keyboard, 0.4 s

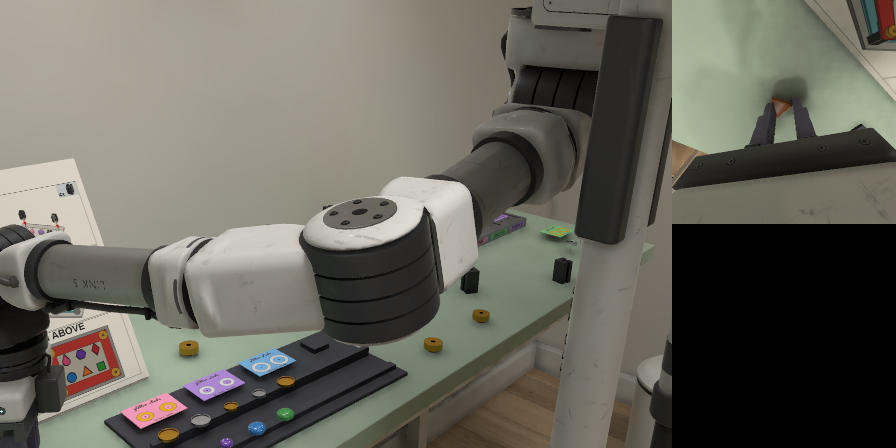R -300 481 624, 0 100 -1, -12 1 99, 24. Base. Camera 499, 1 32 95, 100 -3 0

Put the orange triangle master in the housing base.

> d7 r61 w14 q1 x9
